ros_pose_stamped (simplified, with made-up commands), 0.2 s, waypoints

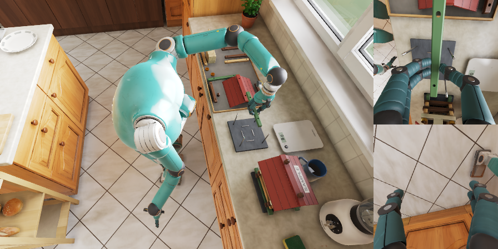R 3 -435 414, 0 0 -100, 0 100 0, 126, tips 0 -75 146, 12 74 147, -12 74 147. L 492 0 1052, -6 -1 -100, 97 22 -6, 12, tips 0 14 145, 12 -15 146, -12 -15 146. Base. Camera 201 -575 1866, -4 50 -86, 100 8 0
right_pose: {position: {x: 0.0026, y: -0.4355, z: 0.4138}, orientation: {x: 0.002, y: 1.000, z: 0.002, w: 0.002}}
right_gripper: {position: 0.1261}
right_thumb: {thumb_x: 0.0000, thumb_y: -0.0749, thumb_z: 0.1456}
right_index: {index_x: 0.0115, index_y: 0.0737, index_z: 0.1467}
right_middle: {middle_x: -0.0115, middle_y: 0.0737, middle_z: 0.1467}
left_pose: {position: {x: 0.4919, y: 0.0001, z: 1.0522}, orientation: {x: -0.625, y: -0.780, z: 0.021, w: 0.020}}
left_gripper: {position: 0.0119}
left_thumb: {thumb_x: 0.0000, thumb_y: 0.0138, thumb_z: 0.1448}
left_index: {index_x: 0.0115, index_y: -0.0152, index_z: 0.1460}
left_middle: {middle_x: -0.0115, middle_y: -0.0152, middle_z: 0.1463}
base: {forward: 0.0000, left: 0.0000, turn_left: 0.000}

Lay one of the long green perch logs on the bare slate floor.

right_pose: {position: {x: 0.0025, y: -0.4355, z: 0.4138}, orientation: {x: 0.002, y: 1.000, z: 0.002, w: 0.003}}
right_index: {index_x: 0.0115, index_y: 0.0736, index_z: 0.1468}
right_middle: {middle_x: -0.0115, middle_y: 0.0736, middle_z: 0.1468}
left_pose: {position: {x: 0.5052, y: -0.0387, z: 1.0535}, orientation: {x: -0.626, y: -0.780, z: 0.021, w: 0.016}}
left_gripper: {position: 0.0003}
left_thumb: {thumb_x: 0.0000, thumb_y: -0.0089, thumb_z: 0.1329}
left_index: {index_x: 0.0115, index_y: 0.0034, index_z: 0.1384}
left_middle: {middle_x: -0.0115, middle_y: 0.0048, middle_z: 0.1373}
base: {forward: -0.0001, left: 0.0002, turn_left: 0.000}
